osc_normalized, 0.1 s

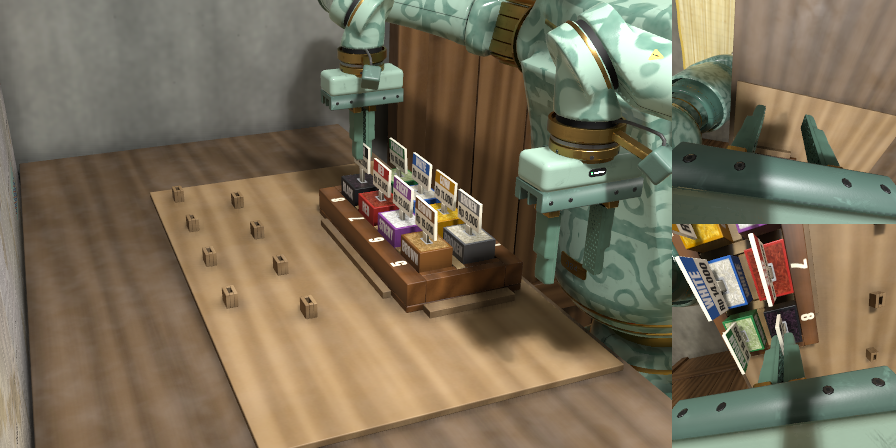R 418 -207 126, -1 0 -100, 100 -2 -1, 3. L 393 265 159, 0 1 -100, 100 -2 0, 45. Base. Camera 865 855 541, -32 -85 -42, -93 36 -1

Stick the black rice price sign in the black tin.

[-0.001, 0.000, -0.021, 0.000, 0.000, 0.000, 1.00, 0.000, 0.000, 0.000, 0.000, 0.000, 0.000, 0.18, 0.000, 0.000, 0.000]
